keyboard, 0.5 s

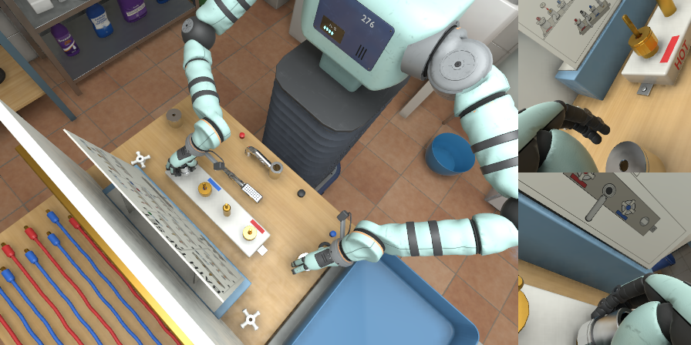R -149 827 338, 1 100 0, -97 1 -25, 26, tips 13 20 104, 21 57 105, 5 60 105. L 202 818 81, 0 100 0, 92 0 40, 67, tips 13 1 105, 20 -79 106, 5 -79 106. Base. Camera 881, 8 92 38, 100 -9 0

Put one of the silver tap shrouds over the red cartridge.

R> e12 x15 thumb -1 1 0
